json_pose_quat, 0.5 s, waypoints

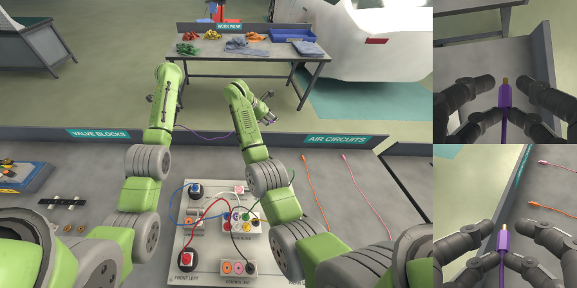R 669 -226 292, 25 -70 -67, -94 -34 0, 19, tips 19 -17 147, 18 18 147, -18 5 144, -18 -12 147. L 636 246 266, 3 24 -97, 99 -16 -1, 19, tips 18 18 147, 18 -17 146, -18 -9 146, -18 10 146. Base. Camera 112 3 785, 62 2 -78, 3 -100 0
{"right": {"position": [0.669, -0.226, 0.292], "rotation": [0.233, 0.749, -0.525, 0.332], "gripper": 0.019, "thumb": [0.019, -0.017, 0.147], "index": [0.018, 0.018, 0.147], "middle": [-0.018, 0.005, 0.144], "ring": [-0.018, -0.012, 0.147]}, "left": {"position": [0.636, 0.246, 0.266], "rotation": [0.083, -0.756, -0.643, -0.092], "gripper": 0.019, "thumb": [0.018, 0.018, 0.147], "index": [0.018, -0.017, 0.146], "middle": [-0.018, -0.009, 0.146], "ring": [-0.018, 0.010, 0.146]}, "base": [0.000, 0.000, 0.000]}

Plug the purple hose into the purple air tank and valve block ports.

{"right": {"position": [0.668, -0.226, 0.327], "rotation": [0.232, 0.748, -0.525, 0.332], "middle": [-0.018, -0.011, 0.136], "ring": [-0.018, 0.003, 0.141]}, "left": {"position": [0.636, 0.246, 0.302], "thumb": [0.018, 0.018, 0.146], "middle": [-0.017, 0.001, 0.142], "ring": [-0.020, 0.000, 0.142]}}
